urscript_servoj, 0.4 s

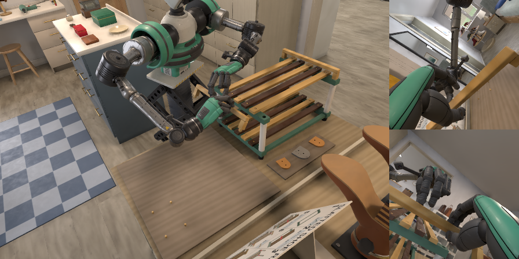R joints -40 110 13 82 41 80 55, 495 -327 288, 34 83 -45, 17 41 89, 10, tips 15 33 124, 23 59 125, 7 59 126, -10 43 55, -22 42 50. L joints 85 3 -74 79 109 -39 -54, 431 -285 295, 13 -57 -81, 33 80 -51, 36, tips 15 -21 125, 24 -72 126, 6 -72 125, -10 -40 66, -21 -39 59. Torso joints 247. Base. Camera 879 -975 839, -49 58 -65, 81 57 -11
servoj([-0.7018, 1.9251, 0.2285, 1.4371, 0.7131, 1.3929, 0.9520]) # right
rq_move(228) # right
set_thumb([0.015, 0.033, 0.124]) # right
set_index([0.023, 0.059, 0.125]) # right
set_middle([0.007, 0.059, 0.126]) # right
set_ring([-0.010, 0.043, 0.055]) # right
set_little([-0.022, 0.042, 0.050]) # right
servoj([1.4762, 0.0461, -1.2880, 1.3823, 1.9081, -0.6887, -0.9494]) # left
rq_move(159) # left
set_thumb([0.015, -0.021, 0.125]) # left
set_index([0.024, -0.072, 0.126]) # left
set_middle([0.006, -0.072, 0.125]) # left
set_ring([-0.010, -0.040, 0.066]) # left
set_little([-0.021, -0.039, 0.059]) # left
set_torso([0.247])
set_base([0.000, 0.000, 0.0000])

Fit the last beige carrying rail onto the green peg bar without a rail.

servoj([-0.7011, 1.9249, 0.2282, 1.4374, 0.7132, 1.3925, 0.9533]) # right
rq_move(255) # right
set_thumb([0.018, 0.059, 0.113]) # right
set_index([0.022, 0.047, 0.120]) # right
set_middle([0.006, 0.046, 0.120]) # right
set_ring([-0.010, 0.044, 0.055]) # right
set_little([-0.021, 0.042, 0.050]) # right
servoj([1.4644, 0.0273, -1.2909, 1.3590, 1.9036, -0.6841, -0.9649]) # left
set_ring([-0.010, -0.040, 0.065]) # left
set_base([0.000, 0.000, 0.0002])
